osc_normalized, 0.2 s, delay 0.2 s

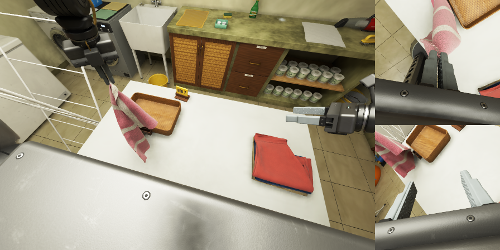R 448 -238 447, 31 77 -56, 78 -54 -31, 70. L 397 355 493, 0 4 -100, 67 -75 -3, 4. Base. Head 15 58. Camera 116 18 790, 51 14 -85, 26 -97 0

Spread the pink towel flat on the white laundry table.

[0.005, 0.013, 0.020, 0.076, -0.080, 0.090, -0.27, 0.049, -0.147, 0.182, -0.018, -0.004, 0.165, 1.00, 0.000, 0.000, 0.000, 0.000, 0.000]
